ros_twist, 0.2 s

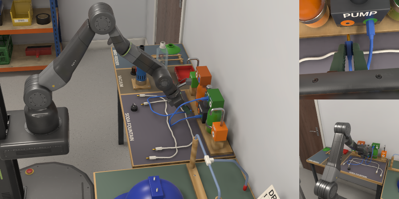R 719 -48 52, 57 1 -82, 2 -100 0, 13. Base. Camera 270 -1474 1209, 15 79 -60, 99 -16 3

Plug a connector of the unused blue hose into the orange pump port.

twist: {linear: {x: 0.020, y: 0.001, z: 0.006}, angular: {x: 0.00, y: 0.00, z: 0.00}}
gripper: {position: 0.000}
cmd_vel: {linear: {x: 0.000, y: 0.000}, angular: {z: 0.00}}
